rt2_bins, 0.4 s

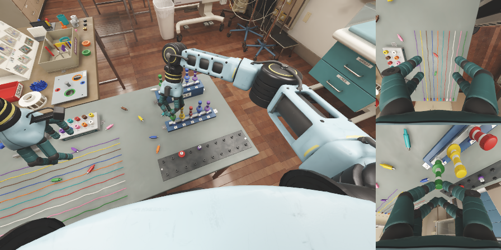R 464 4 130, -36 22 -91, -52 -85 0, 8, tips 18 -11 129, 19 13 130, -19 5 130, -19 -5 130. L 314 304 253, 0 -1 -100, -98 -19 0, 61, tips 18 38 131, 19 -39 131, -19 -38 131, -19 38 131. Base. Head -10 60. Camera 118 -10 608, 49 -9 -87, -17 -99 0

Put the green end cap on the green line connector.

0 128 127 143 128 128 128 191 128 107 133 128 155 137 128 157 138 128 98 138 128 128 128 128 128 128 117 128 128 128 128 128 128 128 128 128 128 128 128 128 128 128 128 128
